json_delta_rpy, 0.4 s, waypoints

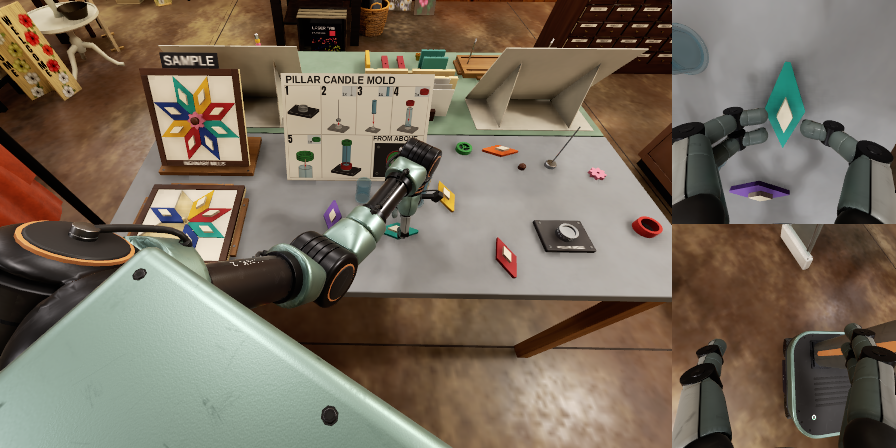R -110 -313 630, -60 16 -78, -2 98 22, 126, tips 0 -75 146, 12 74 147, -12 74 147. L 598 140 885, 0 1 -100, -87 -49 0, 31, tips 0 25 129, 12 -23 130, -12 -24 130. Base. Head 32 55. Camera 113 37 1553, 49 30 -82, 53 -85 0

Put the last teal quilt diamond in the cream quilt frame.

{"right": {"position": {"x": 0.4, "y": -0.2, "z": 0.0}, "rotation": {"roll": -0.1, "pitch": 0.1, "yaw": 0.0}, "thumb": {"thumb_x": 0.0, "thumb_y": 0.1, "thumb_z": 0.0}, "index": {"index_x": 0.0, "index_y": -0.1, "index_z": 0.0}, "middle": {"middle_x": 0.0, "middle_y": -0.1, "middle_z": 0.0}}, "left": {"position": {"x": -2.3, "y": 3.7, "z": -26.7}, "rotation": {"roll": -0.1, "pitch": -0.2, "yaw": 0.1}, "thumb": {"thumb_x": 0.0, "thumb_y": 0.0, "thumb_z": 0.1}, "index": {"index_x": 0.0, "index_y": -0.1, "index_z": -0.1}, "middle": {"middle_x": 0.0, "middle_y": -0.1, "middle_z": -0.1}}}
